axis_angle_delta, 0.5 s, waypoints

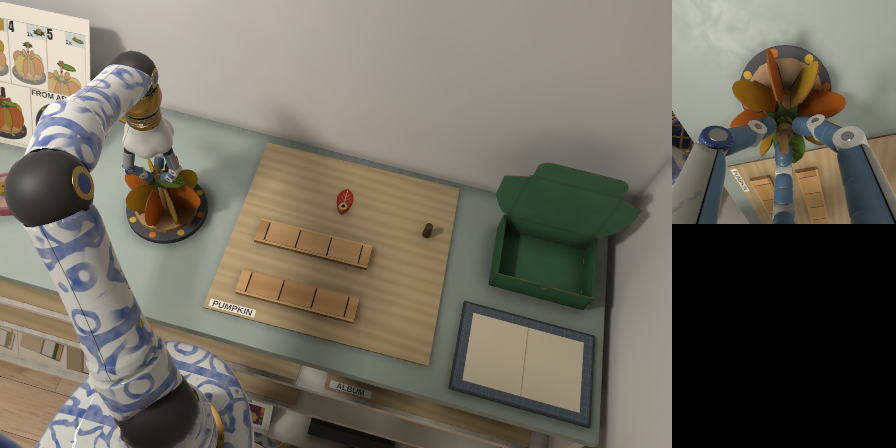R 503 204 135, -1 1 -100, 71 -70 -1, 19, tips 0 -17 147, 16 9 147, -15 8 146. Base. Camera -142 -243 1145, 53 8 -85, 25 -97 7

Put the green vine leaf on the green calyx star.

position: 0.0 0.0 0.8; gripper: 2.6; thumb: 0.0 -0.3 0.0; index: 0.1 0.1 0.0; middle: -0.4 0.3 0.1
base: 0.0 0.0 0.0
